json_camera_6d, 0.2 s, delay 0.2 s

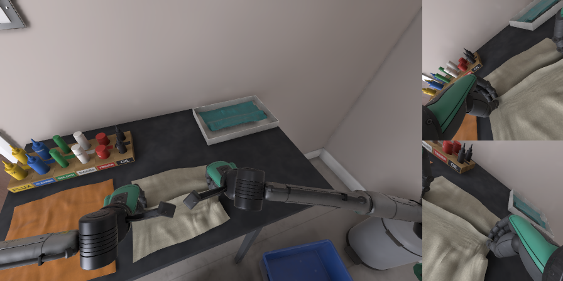R 8 141 546, -8 66 75, -30 -73 61, 0, tips 18 42 123, 21 56 123, 5 46 115, -10 42 60, -22 40 55. L -183 184 502, 2 62 79, 32 74 -59, 0, tips 17 -41 123, 22 -55 123, 5 -53 123, -10 -40 66, -21 -39 60. Base. Head -9 41. Camera 512, 2 -68 -74
{"right": {"position": [0.008, 0.141, 0.546], "rotation": [-0.949, 0.181, -0.256, -0.305, -0.729, 0.613], "gripper": 0.000, "thumb": [0.018, 0.042, 0.123], "index": [0.021, 0.056, 0.123], "middle": [0.005, 0.046, 0.115], "ring": [-0.010, 0.042, 0.060], "little": [-0.022, 0.040, 0.055]}, "left": {"position": [-0.183, 0.184, 0.502], "rotation": [0.947, -0.264, 0.184, 0.321, 0.742, -0.589], "gripper": 0.000, "thumb": [0.017, -0.041, 0.123], "index": [0.022, -0.055, 0.123], "middle": [0.005, -0.053, 0.123], "ring": [-0.010, -0.040, 0.066], "little": [-0.021, -0.039, 0.060]}, "base": [0.000, 0.000, 0.000], "head": [-0.149, 0.721]}

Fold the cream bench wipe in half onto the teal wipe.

{"right": {"position": [0.011, 0.106, 0.531], "rotation": [-0.949, 0.173, -0.264, -0.304, -0.726, 0.617], "gripper": 0.000, "thumb": [0.017, 0.055, 0.118], "index": [0.020, 0.045, 0.118], "middle": [0.005, 0.042, 0.112], "ring": [-0.010, 0.042, 0.060], "little": [-0.021, 0.040, 0.055]}, "left": {"position": [-0.179, 0.150, 0.486], "rotation": [0.946, -0.266, 0.184, 0.322, 0.725, -0.609], "gripper": 0.000, "thumb": [0.019, -0.054, 0.118], "index": [0.020, -0.045, 0.118], "middle": [0.005, -0.048, 0.120], "ring": [-0.010, -0.040, 0.066], "little": [-0.021, -0.039, 0.060]}, "base": [0.000, 0.000, 0.000], "head": [-0.151, 0.720]}
